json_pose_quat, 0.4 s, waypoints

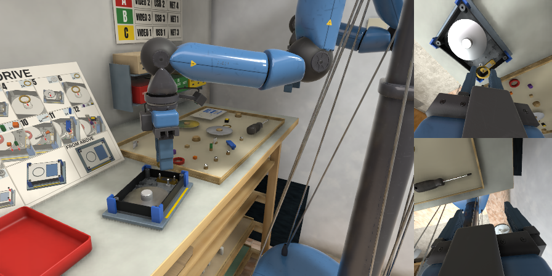R 220 -226 152, 0 0 -100, -6 -100 0, 94. L 334 432 80, 0 -1 -100, 74 -67 1, 31. Base. Camera -31 899 360, 45 -82 -36, -87 -49 2
{"right": {"position": [0.220, -0.226, 0.152], "rotation": [0.001, 1.000, -0.028, 0.000], "gripper": 0.094}, "left": {"position": [0.334, 0.432, 0.080], "rotation": [0.005, 0.913, 0.408, -0.001], "gripper": 0.031}, "base": [0.000, 0.000, 0.000]}

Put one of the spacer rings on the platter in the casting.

{"left": {"position": [0.332, 0.497, 0.076], "rotation": [0.000, 0.870, 0.494, 0.001], "gripper": 0.022}}
